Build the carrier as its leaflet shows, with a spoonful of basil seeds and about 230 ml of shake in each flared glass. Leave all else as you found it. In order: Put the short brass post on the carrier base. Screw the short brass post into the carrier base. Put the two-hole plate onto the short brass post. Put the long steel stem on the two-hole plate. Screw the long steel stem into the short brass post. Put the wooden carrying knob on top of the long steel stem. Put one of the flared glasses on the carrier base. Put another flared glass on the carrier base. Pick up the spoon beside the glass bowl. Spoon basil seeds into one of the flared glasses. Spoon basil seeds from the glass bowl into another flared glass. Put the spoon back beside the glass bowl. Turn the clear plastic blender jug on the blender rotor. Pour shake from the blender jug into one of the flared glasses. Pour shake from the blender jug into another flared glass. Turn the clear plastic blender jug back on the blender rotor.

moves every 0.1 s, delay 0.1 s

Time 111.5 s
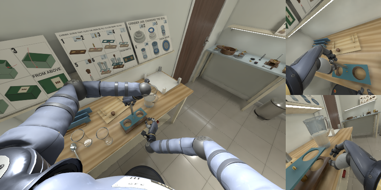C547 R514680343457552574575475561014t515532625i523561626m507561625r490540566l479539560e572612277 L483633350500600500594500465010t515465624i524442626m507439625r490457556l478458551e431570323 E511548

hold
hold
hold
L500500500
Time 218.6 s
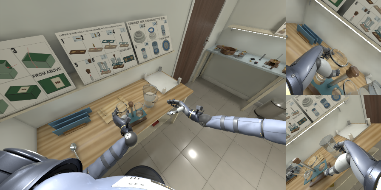C547 R550635347408537514515500599089t515495624i521599625m504598625r488599622l473595607e627566271 L470638340514535593599500485060t515486624i521409627m504413626r488413621l472412609e432629237 E511548

L503510500499500500500
L502513499t502483497i500501500m500516497
L501515499
L500518499
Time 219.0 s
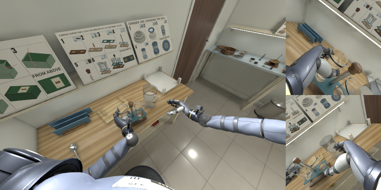C547 R550635347408537514515500599089t515495624i521599625m504598625r488599622l473595607e627566271 L471643340514536592599500485060t515486624i520408627m503414626r488413621l472412609e433629237 E511548

L500520499
L500521499
L500520499
L500516500
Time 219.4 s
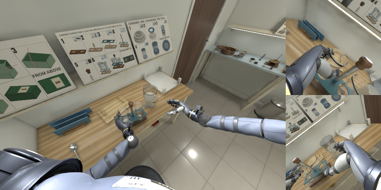C547 R550635347408537514515500599089t515495624i521599625m504598625r488599622l473595607e627566271 L471652340514536592599500485060t516486624i520408627m503414626r488413621l472412609e433630237 E511548

L500511500
L500507499
L500504499
Lt500483498
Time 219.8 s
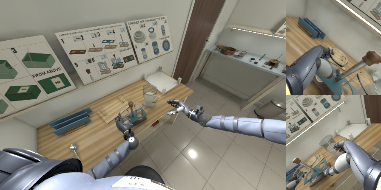C547 R550635347408537514515500599089t515495624i521599625m504598625r488599622l473595607e627566271 L471657340514535592599500485059t516486624i520408627m503414626r488413621l472412609e434630237 E511548

hold
hold
L500501500t499487498m501512498
Lt500496500i500501500m500504500
Lt500501500i500499500m500499500r500499500l500499500
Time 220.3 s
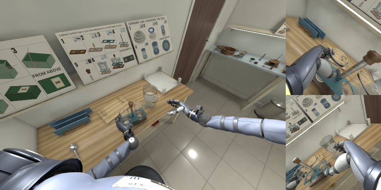C547 R550635347408537514515500599089t515495624i521599625m504598625r488599622l473595607e627566271 L471657340514536592599500485061t516487624i521409627m503413626r488413621l472412609e434630237 E511548

Lt500502500i500497500m500498500r500497500l500498499
Lt500503500i500496500m500497500r500496500l500497499
Lt500504500i500496500m500496500r500495500l500496499
Lt499518500i500493499m500490500r500490500l500493497
Lt499520499i500493498l500492497
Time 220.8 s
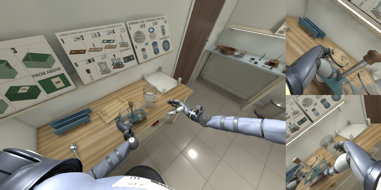C547 R550635347408537514515500599089t515495624i521599625m504598625r488599622l473595607e627566271 L471657340514536592599500485070t516491625i521403627m503409626r488409622l472409609e434630237 E511548

Li500493498l500493497
Lt500503500l500496498
Lt500497500i501500500
Li500503501m501500500
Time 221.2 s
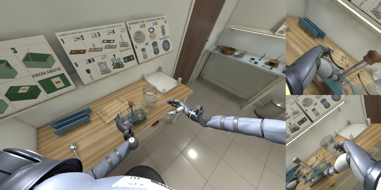C547 R550635347408537514515500599089t515495624i521599625m504598625r488599622l473595607e627566271 L471657340514536592599500485095t515509624i521396625m503402626r488401622l472402605e434630237 E511548

Lt500497500i500505501
Li500505500
hold
hold
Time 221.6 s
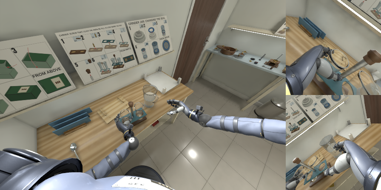C547 R550635347408537514515500599089t515495624i521599625m504598625r488599622l473595607e627566271 L471657340514536592599500485088t515505624i521402626m504402626r488401622l472401605e434630237 E511548

L499498498
L499496494
L498492487e492497493
L497488482
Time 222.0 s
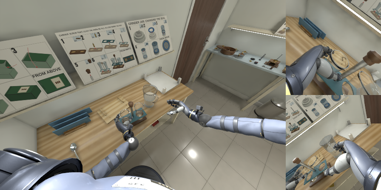C547 R550635347408537514515500599089t515495624i521599625m504598625r488599622l473595607e627566271 L471656338514536592599500485087t515505624i521402625m504402626r488401622l472401605e432629235 E511548

L496482481
L497475483
L497466488
L497459493
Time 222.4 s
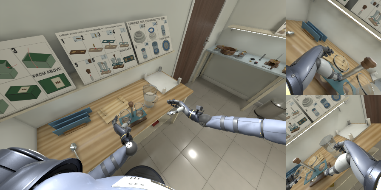C547 R550635347408537514515500599089t515495624i521599625m504598625r488599622l473595607e627566271 L469647330514536592599500485087t515505624i521402625m504402626r488401622l472401605e429627230 E511548

L497455498e498500501
L498455503e501502506
L497457508e505503511
L496459513e507504516
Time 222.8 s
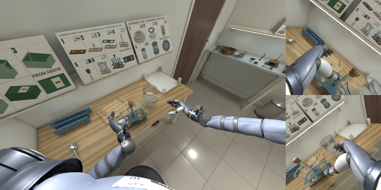C547 R550635347408537514515500599089t515495624i521599625m504598625r488599622l473595607e627566271 L468627330514536592599500485087t515505624i521402625m504402626r488401622l472401605e429628231 E511548

L494462522
L493465530
L492470535501500500500
L491475536
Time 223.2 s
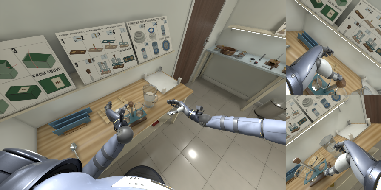C547 R550635347408537514515500599089t515495624i521599625m504598625r488599622l473595607e627566271 L465611341514536592599500485087t515505624i521402625m504402626r488401622l472401605e434630244 E511548

L491480532501500500500
L493483526
L496488517
L498493509
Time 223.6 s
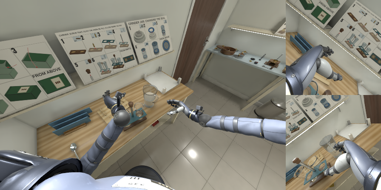C547 R550635347408537514515500599089t515495624i521599625m504598625r488599622l473595607e627566271 L462603353514535593599500485087t515505624i521402625m504402626r488401622l472401605e436630255 E511548

L499497503
hold
hold
B500500497
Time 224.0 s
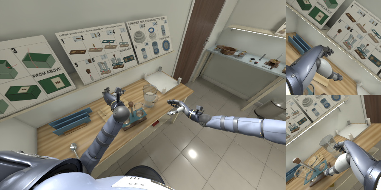C547 R550635347408537514515500599089t515495624i521599625m504598625r488599622l473595607e627566271 L462602355514535593599500485087t515505624i521402625m504402626r488401622l472401605e436630256 E511548

B500500490
L500500500 B500500479
L501500500 B500500467
R502500499 B500500456
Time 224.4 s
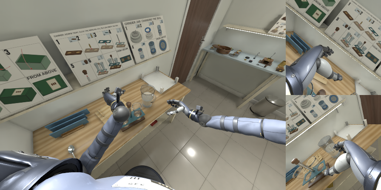C547 R550635347408537514515500599089t515495624i521599625m504598625r488599622l473595607e627566271 L462602355514535593599500485087t515505624i521402625m504402626r488401622l472401605e436630256 E511548

L502499500 B500500447
R502500499 L502499500 B500500439
B500500432
B500500427
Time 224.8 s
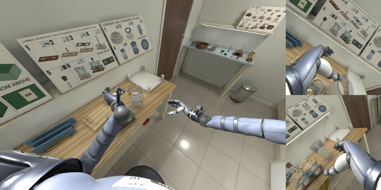C547 R550635347408537514515500599089t515495624i521599625m504598625r488599622l473595607e625566274 L462602355514535593599500485087t515505624i521402625m504402626r488401622l472401605e435630254 E511548

B500500424
B500500422
R500500499500501500500 B501500421
B501500422
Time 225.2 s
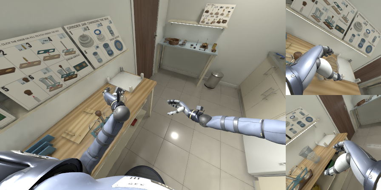C547 R550635347408537514515500599089t515495624i521599625m504598625r488599622l473595607e627566271 L462602355514535593599500485087t515505624i521402625m504402626r488401622l472401605e436630257 E511548

R500500500 L500500500 B500500425
B499500430
B500500436
B500500444
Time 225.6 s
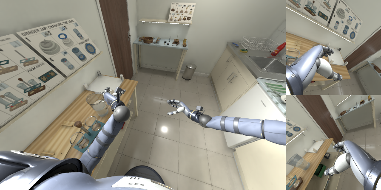C547 R550635347408537515516500599089t515495624i521599625m504598625r488599622l473595607e627566271 L462602355514535593599500485087t515505624i521402625m504402626r488401622l472401605e436630257 E511548

B500500453
R498500501 B500500463
L498500500 B500500474
R498500500500499500500 B500500485
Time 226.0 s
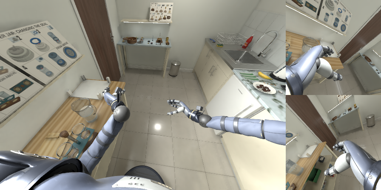C547 R550635347408537515516500599089t515495624i521599625m504598625r488599622l473595607e627566271 L462602355514535593599500485087t515505624i521402625m504402626r488401622l472401605e436630256 E511548

R498499500 L498500499 B502500495
B510500500
B523500501
B537500500
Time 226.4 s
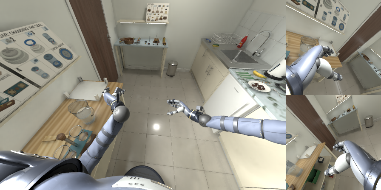C547 R550634348408537514515499599089t515495624i521599625m504598625r488599622l473595607e627566273 L462602356514534593599500485087t515505624i521402625m504402626r488401622l472401605e437630259 E511548

R502504506 L501503507500500500500 B548500500
B556500501
B561500501
L500500500 B563500500
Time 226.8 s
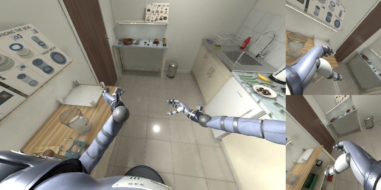C547 R550635347408537514515500599089t515495624i521599625m504598625r488599622l473595607e626566271 L462602355514534593599500485087t515505624i521402625m504402626r488401622l472401605e436630256 E511548

B560500500
B554500500
B546500501
B536500500
